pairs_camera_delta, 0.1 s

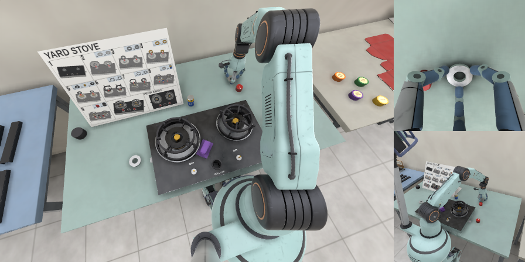R 206 -308 845, 0 41 91, 18 -90 40, 47, tips 0 -31 147, 28 16 146, -27 15 147. Base. Head -17 66. Camera 664, 0 -41 -91

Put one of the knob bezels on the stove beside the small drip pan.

position x=+0 y=-8 z=-17 grip=-15 thumb thumb_x=+0 thumb_y=+5 thumb_z=-1 index index_x=-5 index_y=-4 index_z=-1 middle middle_x=+6 middle_y=-3 middle_z=-1 | base forward=+0 left=+0 turn_left=+0.0 | head pan=-0.1 tilt=-0.1
